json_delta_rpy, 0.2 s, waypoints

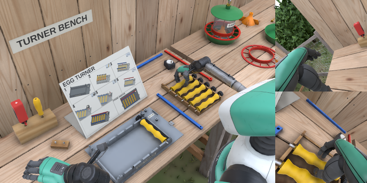R 464 -610 34, -1 0 -100, 94 -33 -1, 36, tips 15 22 124, 24 72 125, 6 72 125, -10 40 66, -21 39 60. L 536 303 321, 42 8 -90, -89 -15 -43, 96, tips 15 12 123, 21 -106 124, 4 -106 125, -13 -107 122, -28 -104 102. Base. Camera 81 558 1123, 36 -62 -70, -86 -51 1

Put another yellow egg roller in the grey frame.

{"right": {"position": {"x": 0.8, "y": 0.2, "z": -3.7}, "rotation": {"roll": -0.1, "pitch": -0.1, "yaw": 0.0}, "grip": 0.27, "thumb": {"thumb_x": 0.0, "thumb_y": 5.0, "thumb_z": 0.0}, "index": {"index_x": 0.0, "index_y": -4.0, "index_z": 0.0}, "middle": {"middle_x": 0.0, "middle_y": -5.0, "middle_z": 0.0}, "little": {"little_x": 0.2, "little_y": 0.0, "little_z": 0.1}}, "left": {"position": {"x": -0.2, "y": 0.1, "z": 0.1}, "rotation": {"roll": -0.1, "pitch": 0.5, "yaw": 0.1}, "thumb": {"thumb_x": -0.1, "thumb_y": 0.0, "thumb_z": 0.0}}, "base": {"forward": 0.4, "left": -0.4, "turn_left": 0.0}}
